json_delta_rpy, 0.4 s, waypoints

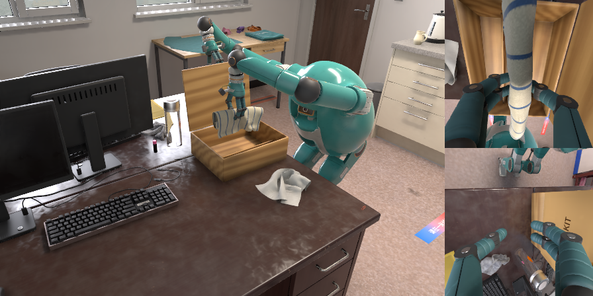R 392 -393 280, 0 44 -90, 0 90 44, 39, tips 0 -29 145, 12 28 146, -12 28 147. L 522 -48 207, 0 -1 -100, 0 -100 1, 23, tips 0 22 145, 12 -19 147, -12 -16 147. Base. Camera 1295 1003 810, -48 -71 -51, -83 56 1

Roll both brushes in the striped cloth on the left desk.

{"right": {"thumb": {"thumb_x": 0.0, "thumb_y": 0.1, "thumb_z": 0.0}, "index": {"index_x": 0.0, "index_y": -0.2, "index_z": 0.0}, "middle": {"middle_x": 0.0, "middle_y": -0.2, "middle_z": -0.8}}, "left": {"position": {"x": -0.1, "y": 0.3, "z": 0.4}, "rotation": {"roll": 0.0, "pitch": 0.0, "yaw": 0.1}, "grip": 0.07, "thumb": {"thumb_x": 0.0, "thumb_y": -20.8, "thumb_z": -8.4}, "index": {"index_x": 0.0, "index_y": 17.3, "index_z": -6.3}, "middle": {"middle_x": 0.0, "middle_y": 16.0, "middle_z": -6.4}}}
